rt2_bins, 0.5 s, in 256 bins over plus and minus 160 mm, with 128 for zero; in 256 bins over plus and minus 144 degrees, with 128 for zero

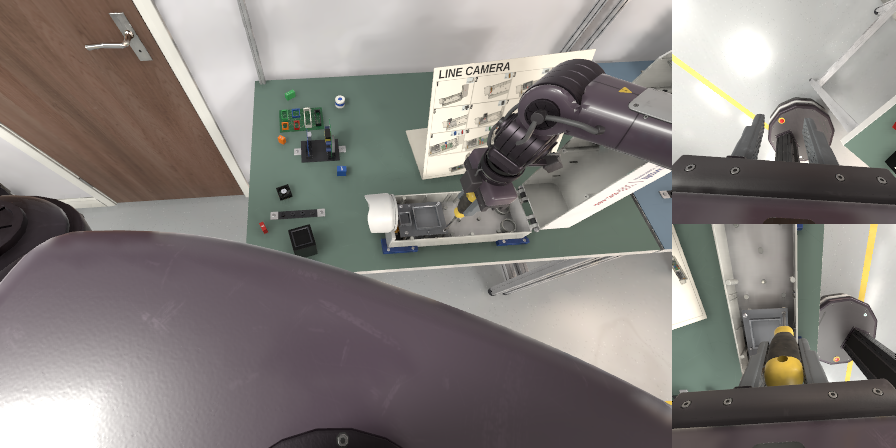R 484 -143 1046, 0 0 -100, -89 -45 0, 31. L 108 539 1054, -1 0 -100, 87 -50 0, 44. Base. Head 20 66. Camera 109 23 1601, 38 14 -91, 34 -94 0

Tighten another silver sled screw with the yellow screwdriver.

0 130 128 128 128 128 74 255 128 128 128 128 128 128 154 128 128 128 128 128
